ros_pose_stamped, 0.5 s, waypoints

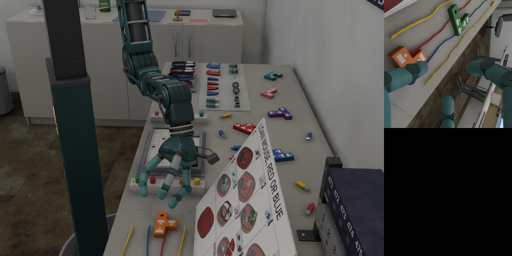R 20 -503 96, -59 -56 -59, -72 2 69, 61, tips 0 -39 152, 33 19 153, -33 19 152. Base. Camera -187 -1251 687, 31 82 -47, 94 -35 0
pose: {position: {x: 0.0201, y: -0.5028, z: 0.0957}, orientation: {x: 0.697, y: -0.556, z: -0.062, w: 0.449}}
gripper: {position: 0.0608}
thumb: {thumb_x: 0.0000, thumb_y: -0.0390, thumb_z: 0.1523}
index: {index_x: 0.0335, index_y: 0.0193, index_z: 0.1528}
middle: {middle_x: -0.0334, middle_y: 0.0193, middle_z: 0.1524}
base: {forward: 0.0000, left: 0.0000, turn_left: 0.000}

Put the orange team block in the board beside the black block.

pose: {position: {x: 0.0186, y: -0.5017, z: 0.0817}, orientation: {x: 0.414, y: -0.875, z: -0.024, w: 0.252}}
gripper: {position: 0.0610}
thumb: {thumb_x: 0.0000, thumb_y: -0.0391, thumb_z: 0.1523}
index: {index_x: 0.0334, index_y: 0.0195, index_z: 0.1527}
middle: {middle_x: -0.0333, middle_y: 0.0195, middle_z: 0.1523}
base: {forward: 0.0000, left: 0.0000, turn_left: -0.001}
